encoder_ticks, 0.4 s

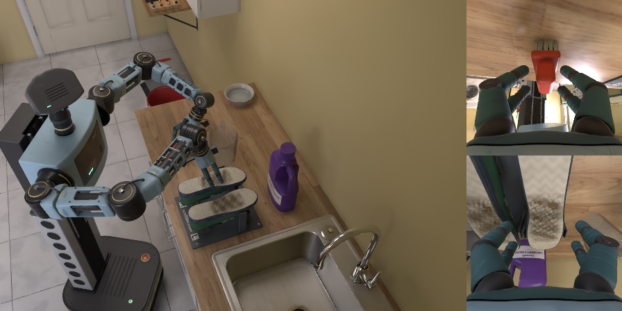R joints 100 5 -88 73 90 -83 -52, 530 72 1095, 22 15 -97, -51 86 2, 93, tips 19 -55 131, 19 54 131, -19 54 131, -19 -55 131. L joints 76 78 -88 104 -63 93 -23, 344 308 967, -42 -39 -82, 69 -73 0, 46, tips 19 31 131, 19 -31 131, -19 -31 131, -19 31 131. Torso joints 739. Base. Camera 773 -930 2325, -11 66 -74, 99 17 1
3184,2105,1048,2874,3071,1103,1455,93,19,-55,131,19,54,131,-19,54,131,-19,-55,131,2915,2936,1047,3227,1327,3103,1789,46,19,31,131,19,-31,131,-19,-31,131,-19,31,131,739,0,0,2048

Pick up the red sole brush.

3184,2105,1048,2874,3071,1103,1454,92,19,-55,131,19,54,131,-19,55,131,-19,-55,131,2915,2936,1047,3226,1326,3103,1788,31,19,23,131,19,-23,131,-19,-23,131,-19,23,131,739,0,0,2048
